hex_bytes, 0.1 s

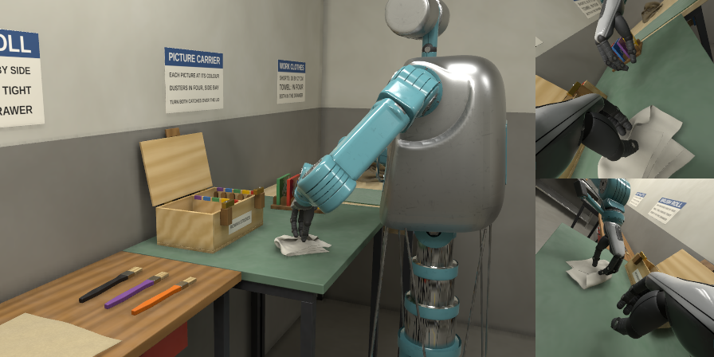R 162 378 1580, -15 99 -8, -85 -17 -50, 17, tips 15 31 125, 21 63 126, 4 62 125. L 100 428 1427, -2 100 7, 27 7 -96, 19, tips 15 -30 124, 21 -64 125, 4 -64 126. Base. Camera 465, 0 18 98, 100 -1 0

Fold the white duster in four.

800800800800800800D2B80080080080080080080080080080880C836800800800CC0800800800800800800800800800800800800
